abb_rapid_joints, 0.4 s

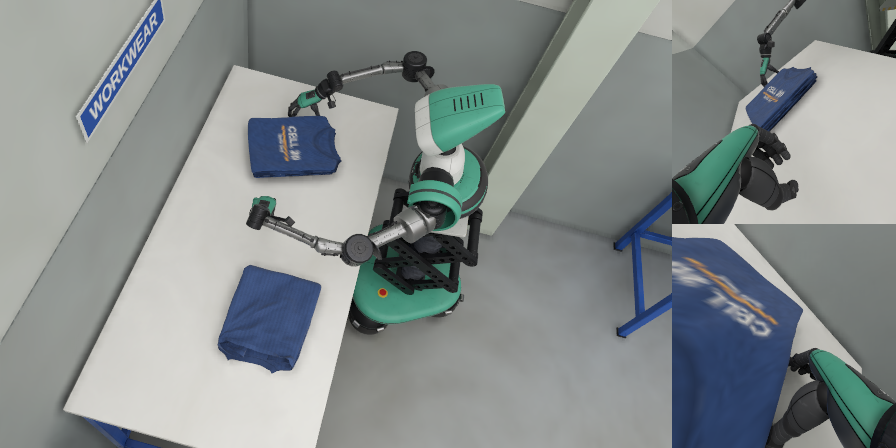R joints 92 62 -87 96 73 -49 20, 608 -263 850, 0 0 -100, 95 32 0, 96, tips 14 -13 123, 21 106 124, 4 106 126, -13 107 122, -28 101 104. L joints 90 49 -64 56 115 -93 -76, 593 311 946, 0 -8 -100, -9 99 -8, 30, tips 15 -24 124, 21 -69 125, 4 -70 125, -13 -69 122, -27 -71 110. Torso joints 191. Base. Camera 327 1316 2623, 2 -53 -85, -97 -23 12
T_ROB_R: MoveAbsJ [91.5,62.2,-87.5,95.5,73.4,-49.1,19.7], vmax, fine, tool0;
T_ROB_R: g_MoveTo 96.0;
T_ROB_R: Set_thumb [14.2,-13.3,122.6];
T_ROB_R: Set_index [21.1,106.1,124.1];
T_ROB_R: Set_middle [3.9,106.2,125.6];
T_ROB_R: Set_ring [-12.8,107.4,121.9];
T_ROB_R: Set_little [-27.5,100.8,104.1];
T_ROB_L: MoveAbsJ [90.4,49.3,-64.0,56.1,115.2,-92.7,-76.0], vmax, fine, tool0;
T_ROB_L: g_MoveTo 30.2;
T_ROB_L: Set_thumb [15.2,-24.0,124.3];
T_ROB_L: Set_index [21.2,-68.9,125.3];
T_ROB_L: Set_middle [4.0,-69.5,125.3];
T_ROB_L: Set_ring [-12.6,-69.4,121.5];
T_ROB_L: Set_little [-27.5,-71.5,109.6];
Set_torso [191.3];
Set_base [0.0,0.0,0.0];

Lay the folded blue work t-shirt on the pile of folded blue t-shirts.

T_ROB_R: MoveAbsJ [91.4,61.4,-87.7,99.0,68.0,-50.8,28.3], vmax, fine, tool0;
T_ROB_R: Set_thumb [17.5,-11.6,123.3];
T_ROB_R: Set_index [21.0,105.3,124.3];
T_ROB_R: Set_middle [4.0,106.4,125.6];
T_ROB_R: Set_ring [-12.7,107.3,121.9];
T_ROB_R: Set_little [-28.3,104.1,102.1];
T_ROB_L: MoveAbsJ [90.4,49.2,-64.0,56.0,115.2,-92.7,-76.1], vmax, fine, tool0;
T_ROB_L: g_MoveTo 30.1;
T_ROB_L: Set_thumb [15.0,-23.4,123.9];
T_ROB_L: Set_index [21.2,-68.8,125.3];
T_ROB_L: Set_middle [4.3,-69.4,125.0];
T_ROB_L: Set_ring [-12.6,-69.5,121.5];
T_ROB_L: Set_little [-27.4,-71.7,109.6];
Set_base [0.1,-0.2,0.0];
